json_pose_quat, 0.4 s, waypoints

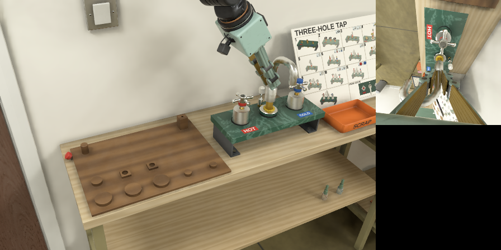R 1225 217 195, 55 0 -84, 0 100 0, 20. Camera 588 -576 720, 35 74 -57, 91 -42 1
{"arm": {"position": [1.225, 0.217, 0.195], "rotation": [0.285, 0.000, 0.959, -0.001], "gripper": 0.020}}

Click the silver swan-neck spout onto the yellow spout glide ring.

{"arm": {"position": [1.225, 0.217, 0.190], "rotation": [0.285, 0.000, 0.958, -0.002], "gripper": 0.010}}
